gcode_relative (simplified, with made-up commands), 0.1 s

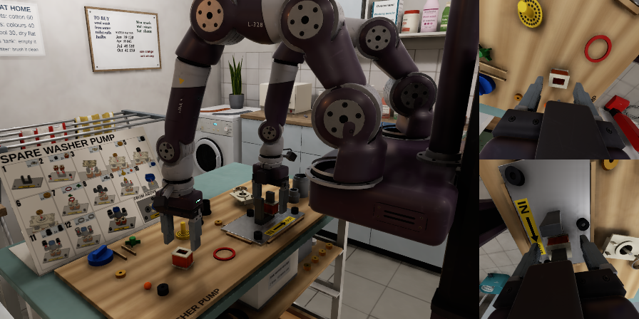R 363 -30 60, 0 0 -100, 100 0 0, 80. L 392 285 75, 0 0 -100, -97 -26 0, 62. Base. Camera -159 744 482, 61 -74 -29, -77 -63 -1

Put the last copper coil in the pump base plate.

T1 G91 G1 X0.6 Y-0.1 Z3.2
T2 G91 G1 X-0.4 Y0.3 Z-2.0
